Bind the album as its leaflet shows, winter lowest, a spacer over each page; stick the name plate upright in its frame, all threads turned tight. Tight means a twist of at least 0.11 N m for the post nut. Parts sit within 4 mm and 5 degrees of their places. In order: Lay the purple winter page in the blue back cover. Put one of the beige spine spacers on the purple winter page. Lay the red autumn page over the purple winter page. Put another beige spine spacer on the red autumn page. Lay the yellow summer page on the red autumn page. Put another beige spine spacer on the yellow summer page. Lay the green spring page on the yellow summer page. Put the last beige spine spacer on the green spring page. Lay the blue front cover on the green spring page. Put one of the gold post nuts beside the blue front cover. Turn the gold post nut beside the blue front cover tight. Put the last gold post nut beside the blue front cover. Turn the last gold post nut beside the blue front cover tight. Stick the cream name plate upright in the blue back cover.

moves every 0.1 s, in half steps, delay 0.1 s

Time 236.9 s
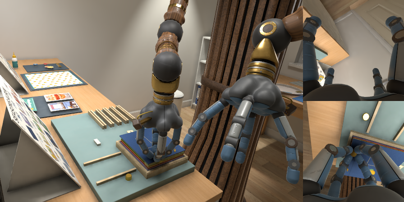C523 R515609407500600500488500599015t500483679i517500679m500518679r483500679e523528511 L554572358476585454585496447195t500610679i610500679m500390679r390500679e651450366

R499494504500482500500t500498500i501500500m500501500r498500500
R499496502500448500500t500498500i502500500m500502500r498500500
R499496502497416501500t500494499i506500499m500505499r494500499
R501498503498402499500t500494500i507500500m500506500r494500500
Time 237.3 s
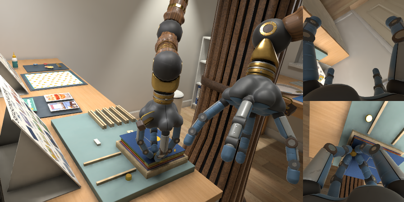C523 R515609407500600500477500597018t500481679i518500679m500519679r480499680e522528511 L554572358476585454585496447195t500610679i610500679m500390679r390500679e651450366

R503500505500400500500t500495500r495501499
R499498504500400500500r498501500e476486490
R499498502500400500500m500501500
R499496502500400500500
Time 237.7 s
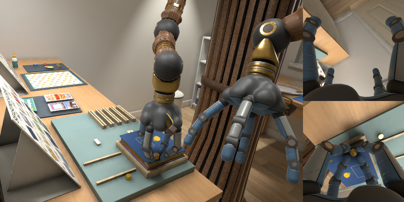C523 R515609407500600500412500548030t500475679i525500679m500525679r475500679e518527512 L554572358476585454585496447195t500610679i610500679m500390679r390500679e651450366

R501498503500400500500
R501498503500400500500
R499498504500400500500e472484489
R499498504501400498500
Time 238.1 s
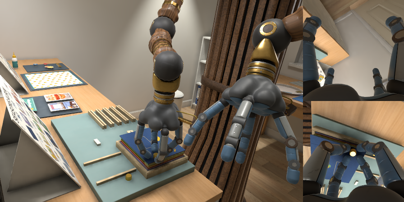C523 R515609407499600499402499482031t500475679i525500679m500525679r475500679e514525512 L554572358476585454585496447195t500610679i610500679m500390679r390500679e651450366

R499496504501400498500
R501498503500400500500
R499498502500400500500
R501498503502400501500e473480485
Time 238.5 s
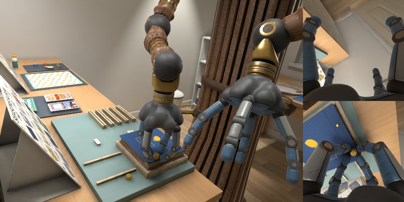C523 R515609407500600499450499413031t500475679i525500679m500525679r475500679e509523512 L554572358476585454585496447195t500610679i610500679m500390679r390500679e651450366

R501498504500402500500
R499496504500402500500
R499498504500400500500
R501498503500400500500e476474482
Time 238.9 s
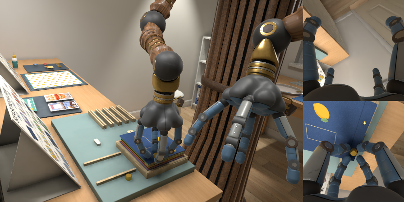C523 R515609407499600500524500403031t500475679i525500679m500525679r475500679e503520511 L554572358476585454585496447195t500610679i610500679m500390679r390500679e651450366

R501498503502400501500
R499496502500400500500
R501498504501400498500
R499496504501400498500
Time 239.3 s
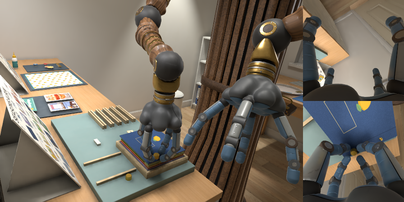C523 R515609407499600499585500447031t500475679i525500679m500525679r475500679e498516509 L554572358476585454585496447195t500610679i610500679m500390679r390500679e651450366

R501498503500400500500e479472481
R501498503500400500500
R499498504500402500500
R499496504500402500500
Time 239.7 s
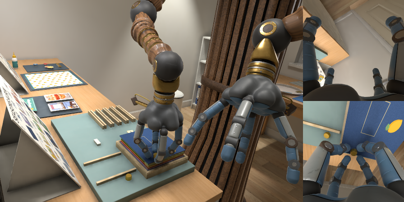C523 R515609407500600500599500512031t500475679i525500679m500525679r475500679e493511506 L554572358476585454585496447195t500610679i610500679m500390679r390500679e651450366

R499496502500400500500
R501498503500400500500
R501498503500406500500t500503500i496500500m500496500r503500500e486472479
R501498504500432500500t500505500i494500500m500495500r505500500
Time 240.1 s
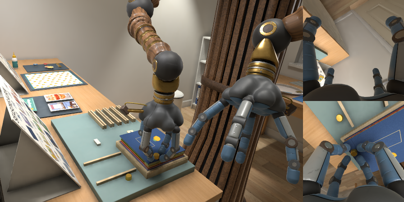C523 R515609407499600500556501583031t500475679i525500679m500525679r475500679e489507504 L554572358476585454585496447195t500610679i610500679m500390679r390500679e651450366

R499498504500460500500t500505500m500495500r505500500
Rt500505500i494500500m500494500r506500500
Rt500505500i494500500m500494500r506500500
R501498503t500505500i494500500m500494500r506500500
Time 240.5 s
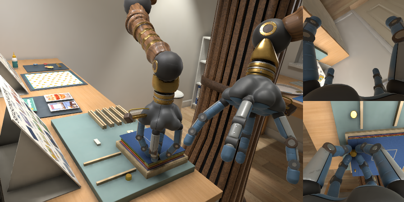C523 R515609407499600500523500597020t500480679i519500679m500520679r480500679e487504503 L554572358476585454585496447195t500610679i610500679m500390679r390500679e651450366

R501498503500512500500t500505500i493500499m500499499r501500499
R499500502500550500500t500502499i495500497m500494497r505500497
R501500503500584500500t500505496i490500494m499489494r510500494
R501500504498598499500t500507495i487501492m499484492r515499493
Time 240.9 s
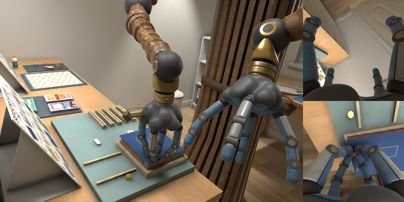C523 R515609407500600500539500592016t500484680i516500680m501519680r481501680e488505503 L554572358476585454585496447195t500610679i610500679m500390679r390500679e651450366

R501498503498600499500i487501492r514499493
R501498503500600500500m498486493e520516502
R501500503500600500500
R499498502500600500500i488502493m498487493r513500493
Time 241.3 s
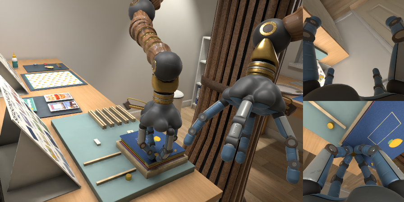C523 R515609407500600500592500540014t500484678i516499679m501517679r482500679e492510506 L554572358476585454585496447195t500610679i610500679m500390679r390500679e651450366

R499498502499600502500
R499498502499600502500
R499498502500598500500e521512500
R499498502500598500500
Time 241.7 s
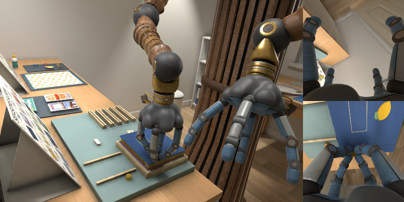C523 R515609407500600500594500465014t500484678i516499679m501517679r483500679e497515508 L554572358476585454585496447195t500610679i610500679m500390679r390500679e651450366

R499498502499600502500
R499498502499600502500
R499498502499600502500
R499498502500600500500e521506498
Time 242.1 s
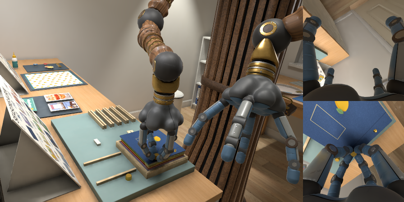C523 R515609407500600500543500410014t500484678i516499679m501517679r483500679e502519510 L554572358476585454585496447195t500610679i610500679m500390679r390500679e651450366

R499498502498600499500
R497498503499600502500i487503493m495487493
R499498504499600502500
R499498502499598502500
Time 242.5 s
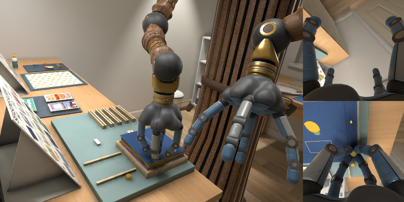C523 R515609407500600500478500403014t500484679i517499679m502517679r483500679e507522511 L554572358476585454585496447195t500610679i610500679m500390679r390500679e651450366

R499498502500598500500e518504495
R497498503500600500500
R499498504499600502500
R499498504499600502500m499488493r512502493
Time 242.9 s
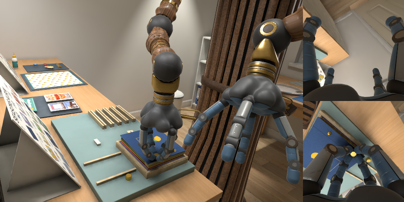C523 R515609407500600500412500453014t500483679i516500679m500516679r483499679e512524511 L554572358476585454585496447195t500610679i610500679m500390679r390500679e651450366

R499498504497600501500
R499498502498600499500e514500494
R499498502500600500500
R501498503499598502500
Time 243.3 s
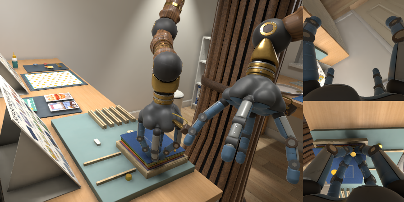C523 R515609407500600500404500528014t500483679i516500679m500517679r483499679e517526512 L554572358476585454585496447195t500610679i610500679m500390679r390500679e651450366

R501498504499598502500i488501494m500488494
R501498503500600500500
R501500503500600500500
R501500504499584502500
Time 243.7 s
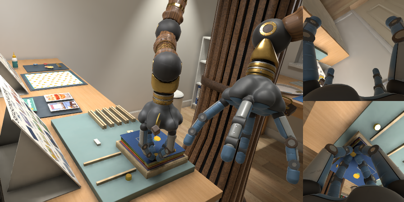C523 R515609407500600500450500587014t500484679i515500679m500517679r482500679e521527511 L554572358476585454585496447195t500610679i610500679m500390679r390500679e651450366

R501500504499544502500
hold
hold
R501498503498502499500t500507496i490502495m498490495r511501495
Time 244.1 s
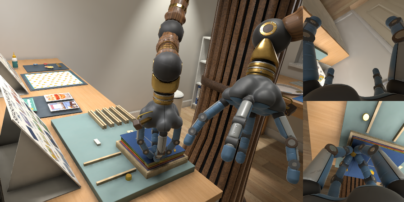C523 R515609407500600500487500599014t500484679i515499679m501517679r482500679e524528511 L554572358476585454585496447195t500610679i610500679m500390679r390500679e651450366

Rt500503499i496501498m499496498r505500498
R501496503500494500500t500499500i501500500m500501500r499500500
R501496503500480500500e488492492
R501496503500448500500t500498500i501500500m500501500r498500500
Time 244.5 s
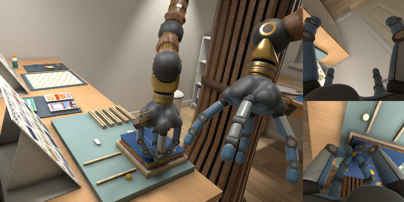C523 R515609407500600500486500599015t500483679i516499680m501518680r481500679e524528512 L554572358476585454585496447195t500610679i610500679m500390679r390500679e651450366

R501496504500416500500t500498499i502500499m500502499r498500499
R501496504500402500500t500495499i505500499m500504499r496500499
R499498504500400500500t500494500i508500500m500506500r494500500
R499498502500400500500i507500500m500505500r495500500
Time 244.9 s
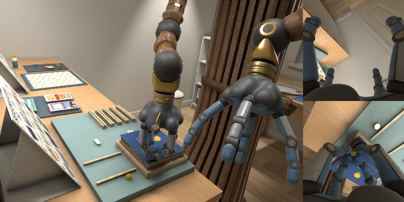C523 R515609407500600500436500577020t500480678i519500679m500520679r479500679e520527512 L554572358476585454585496447195t500610679i610500679m500390679r390500679e651450366

R501498503500400500500i504500500e473488491
R499498502500400500500t500499500r499500500
R497498503501400498500
R501498504501402498500
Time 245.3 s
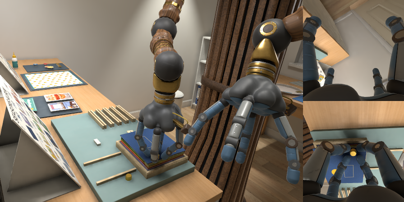C523 R515609407499600500402499520030t500475679i525500679m500525679r475500679e516526512 L554572358476585454585496447195t500610679i610500679m500390679r390500679e651450366

R501498504500402500500
R499498502500400500500
R501498503500400500500e473482487
R501498504500400500500
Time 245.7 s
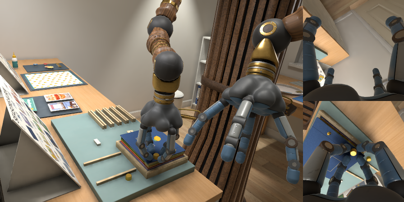C523 R515609407499600500421499438030t500475679i525500679m500525679r474500679e511524512 L554572358476585454585496447195t500610679i610500679m500390679r390500679e651450366

R499498504501400498500
R499496502501402498500
R499498502500402500500
R501498503500400500500e473478485
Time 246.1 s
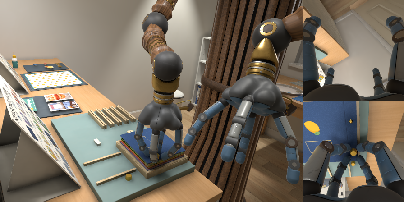C523 R515609407500600500486500401030t500475679i525500679m500525679r474500679e506522511 L554572358476585454585496447195t500610679i610500679m500390679r390500679e651450366

R501498504500400500500
R499496504500402500500
R499498504502402501500
R499496502500400500500
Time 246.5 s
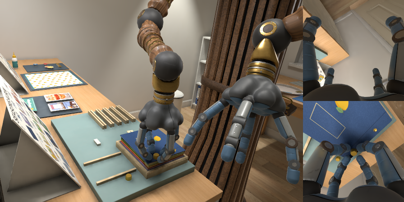C523 R515609408500600499558500419030t500475679i525500679m500525679r474500679e500518510 L554572358476585454585496447195t500610679i610500679m500390679r390500679e651450366

R501498503500400500500
R501498503500400500500e476472482
R501498503500400500500
R499496504500402500500
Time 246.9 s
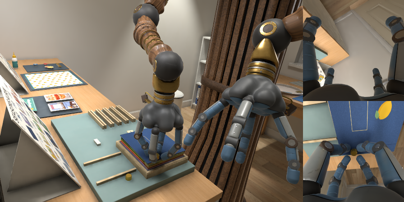C523 R515609407499600499598500482030t500475679i525500679m500525679r474500679e495514508 L554572358476585454585496447195t500610679i610500679m500390679r390500679e651450366

R501496504501402498500
R499496504500400500500
R499498502500400500500
R501498503500400500500e486470477
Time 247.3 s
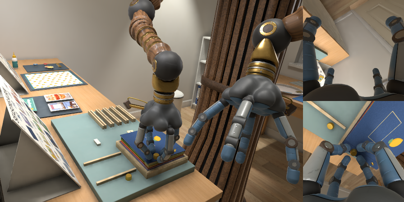C523 R515609407500600499583501556030t500475679i525500679m500525679r474500679e491509506 L554572358476585454585496447195t500610679i610500679m500390679r390500679e651450366

R501498503500408500500t500503500i497500500m500497500r503500500
R499500502500434500500t500504500i495500500m500495500r505500500
R501502504500460500500t500504500
Rt500504500i495500500m500495500r505500500
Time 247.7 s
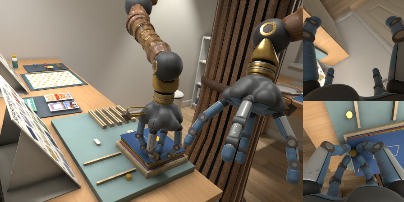C523 R515609407499600500536501593028t500477679i524500679m500524679r475500679e488504503 L554572358476585454585496447195t500610679i610500679m500390679r390500679e651450366

Rt500504500i495500500m500495500r505500500
Rt500504500i495500500m500495500r500500499
R499500502500512500500t500505500i495500500m500497500r500501499
R499500502500548500500t500501500i498500499m500498499r504501498
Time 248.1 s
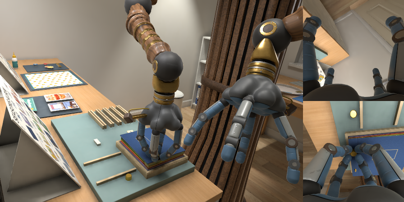C523 R515609407500600500525500597017t500482679i518500679m500518679r479499680e488504503 L554572358476585454585496447195t500610679i610500679m500390679r390500679e651450366

R501500503500584500500t500503497i494500496m500493496r508500497
R501500503500600500500t500505496i490501494m499488493r512500495e519520506
R501500503498602499500t500507495i489501493m498486492r512500494
R501498503498600499500t500507497i489502494m497487493r511500495
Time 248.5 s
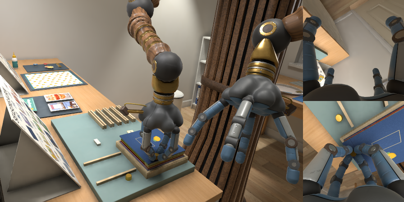C523 R515609407500600500571500571015t500483678i516499678m502518679r482500678e490508504 L554572358476585454585496447195t500610679i610500679m500390679r390500679e651450366

R499498502500600500500e522516503
R501498503499600502500t500506497
R501498503499600502500m497488494
R499498502500600500500
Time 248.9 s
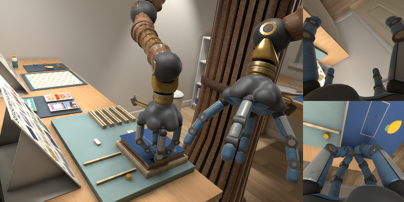C523 R515609407500600500600500502014t500484678i516499678m501517679r483500678e494513507 L554572358476585454585496447195t500610679i610500679m500390679r390500679e651450366

R499498502500600500500e523512499
R499498502499600502500
R499498504499600502500
R499498504500600500500
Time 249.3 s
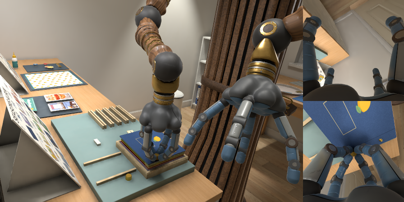C523 R515610407500600500573500432014t500484678i516499678m501517679r483500678e499517509 L554572358476585454585496447195t500610679i610500679m500390679r390500679e651450366

R499498502500600500500
R499498502499600502500e520508498
R499498502499598502500
R497498503500598500500
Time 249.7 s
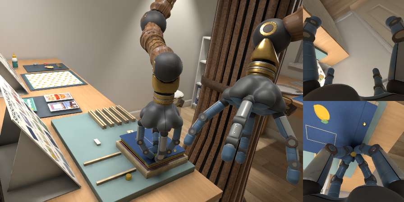C523 R515610407500600500505500400014t500484678i516499678m501517679r483500678e505521510 L554572358476585454585496447195t500610679i610500679m500390679r390500679e651450366

R499498504498600499500
R499498504499600502500i489503494
R499498504499600502500
R499498502500600500500e516502495
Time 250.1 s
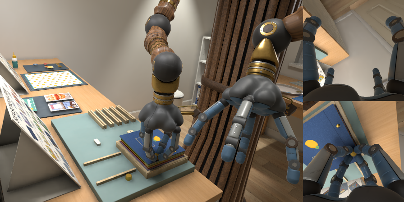C523 R515610407500600500442500418014t500483678i516499678m502517679r483501678e510524511 L554572358476585454585496447195t500610679i610500679m500390679r390500679e651450366

R499498502500600500500
R499498502499600502500t501507496i490504494r510498494
R501498504499600502500
R499498504497600501500
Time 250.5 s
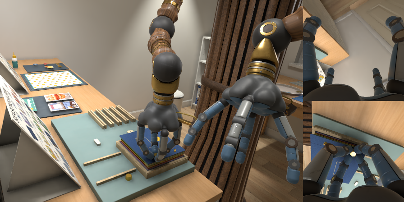C523 R515610407500600500400500491014t500483678i516498678m502516678r483501678e515525511 L554572358476585454585496447195t500610679i610500679m500390679r390500679e651450366

R501498504498600499500
R501498503500600500500t501507496i491503495m495490494r511496494e515498492
R501498503500600500500
R503498503499600502500t501508496i492502496m494491495r511493495
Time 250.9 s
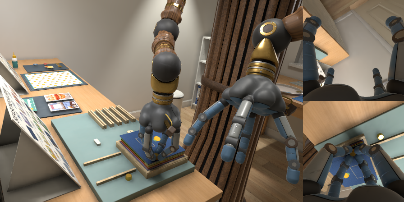C523 R515610407500600500422500562013t500482678i515501677m502515678r483503678e519527512 L554572358476585454585496447195t500610679i610500679m500390679r390500679e651450366

R503498503499600502500
R501498503499584502500t501509495i493500497m496493496r511492494
R502498501500544500500
R501498503500512500500
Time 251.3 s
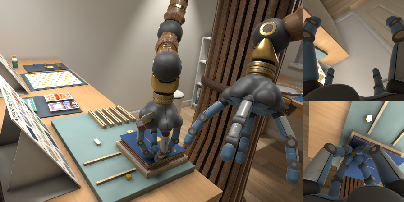C523 R515610408500600500482500598014t500482679i515502678m500515678r482501678e523528512 L554572358476585454585496447195t500610679i610500679m500390679r390500679e651450366

Rt501509496i492499496m498491496
R499498502
Rt501509496i491498496r511499494
Rt501507496i493498497m498492496r510501495
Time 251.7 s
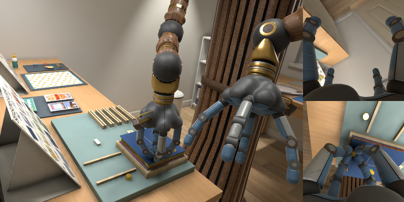C523 R515610407500600500488500599014t500482679i516501678m500516678r483496678e524528512 L554572358476585454585496447195t500610679i610500679m500390679r390500679e651450366

R501498503500502500500t500503498i497499498m499497498r504500498
R501496503t500499500i501500500m500500499r499500500
R501496503498496499500t500499500m500501500
R499494502498486499500t500498500i502500500m500502500r498500500
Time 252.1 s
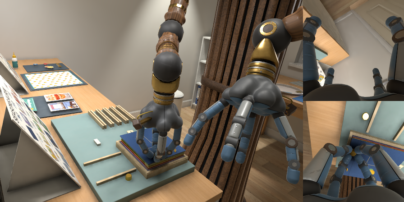C523 R515609407500600500488500599016t500482679i517501678m500517678r482497679e524528511 L554572358476585454585496447195t500610679i610500679m500390679r390500679e651450366

R501494503500456500500t500498500i502500500m500502500r498500500
R501496503500424500500t500496500i505500500m500505500r496500500e480488491
R499498504500406500500t500495500i506499500m500506500r495501500
R499500504500402500500i506499500r496502500
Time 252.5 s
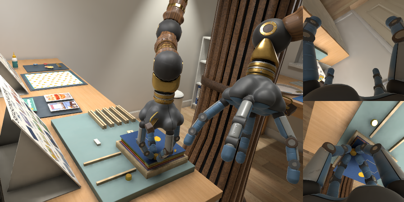C523 R515609407500600500448500586023t500478679i520501678m500520678r478497679e522528512 L554572358476585454585496447195t500610679i610500679m500390679r390500679e651450366

R501500504500402500500r497503500
R501498504500400500500m500502500
R499496502500398500500e473488491
R499498502500398500500t500501500
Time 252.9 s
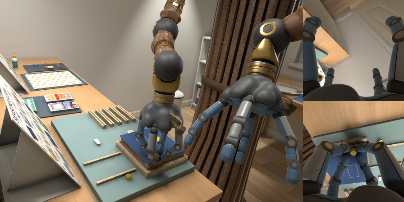C523 R515609407499600500406500535030t500475679i525500678m500524679r475499679e518527512 L554572358476585454585496447195t500610679i610500679m500390679r390500679e651450366

R499500502501418498500t500505500i496500500m500496500r504500500
R501502503501446498500
R499500502500474500500t500505500i496500500r504500500
Rt500505500i495500500m500495500r505500500
